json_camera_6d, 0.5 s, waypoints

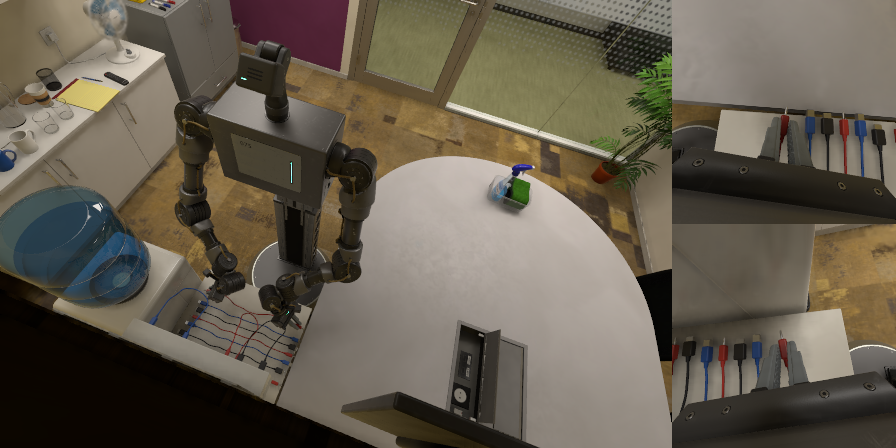R -526 280 1331, -66 28 69, 21 -82 53, 11. L -159 413 1296, 41 68 61, -46 73 -51, 11. Base. Camera 2128, 11 -52 -85
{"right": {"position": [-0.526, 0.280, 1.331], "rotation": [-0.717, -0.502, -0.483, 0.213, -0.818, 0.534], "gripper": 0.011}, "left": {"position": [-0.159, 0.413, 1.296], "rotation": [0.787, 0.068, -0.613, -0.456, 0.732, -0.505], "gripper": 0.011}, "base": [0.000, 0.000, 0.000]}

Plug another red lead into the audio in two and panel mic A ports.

{"right": {"position": [-0.484, 0.242, 1.287], "rotation": [-0.789, -0.184, -0.587, -0.239, -0.788, 0.567], "gripper": 0.000}, "left": {"position": [-0.159, 0.336, 1.220], "rotation": [0.528, 0.423, -0.737, -0.844, 0.358, -0.399], "gripper": 0.000}, "base": [0.000, 0.000, 0.000]}
